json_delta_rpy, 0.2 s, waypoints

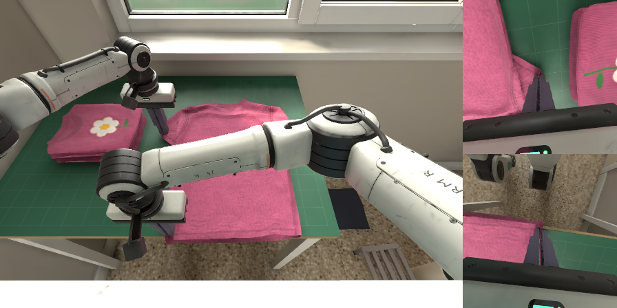R 288 150 775, 0 1 -100, -1 100 1, 4. L 602 217 775, 4 0 -100, 0 100 0, 2. Base. Head 0 55. Camera 141 0 1295, 57 0 -82, 0 -100 0

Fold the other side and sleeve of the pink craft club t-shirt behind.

{"right": {"position": {"x": 1.0, "y": -2.2, "z": -2.0}, "rotation": {"roll": -0.6, "pitch": 0.1, "yaw": -0.5}, "grip": 0.05}, "left": {"position": {"x": 2.7, "y": 3.2, "z": 7.3}, "rotation": {"roll": -0.1, "pitch": -0.8, "yaw": 0.0}, "grip": 0.00}, "base": {"forward": 0.8, "left": 0.0, "turn_left": 0.0}}
